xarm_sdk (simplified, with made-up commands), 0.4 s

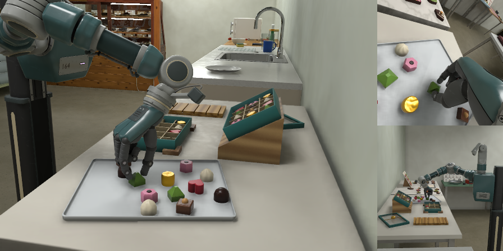R 582 -324 32, 0 0 -100, -45 -89 0, 8, tips 15 30 124, 15 65 125, 7 43 74, -10 40 66, -21 39 59. Base. Camera 992 -927 352, -42 86 -29, 90 44 3
arm.set_servo_cartesian([581.6, -324.4, 31.9, 179.9, -0.2, -26.5])
arm.set_gripper_position(75)
arm.move_thumb(15.4, 30.4, 124.4)
arm.move_index(15.4, 64.6, 125.2)
arm.move_middle(6.7, 43.1, 74.2)
arm.move_ring(-9.9, 40.1, 65.9)
arm.move_little(-21.4, 39.2, 59.5)
base.move(0.0, 0.0, 0.0)

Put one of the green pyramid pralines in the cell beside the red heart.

arm.set_servo_cartesian([581.0, -324.4, 32.0, 179.9, -0.2, -26.5])
arm.set_gripper_position(0)
arm.move_thumb(15.3, 36.7, 124.4)
arm.move_index(16.4, 57.3, 125.3)
arm.move_middle(6.7, 43.2, 74.4)
arm.move_ring(-9.9, 40.3, 65.1)
arm.move_little(-21.2, 39.3, 59.6)
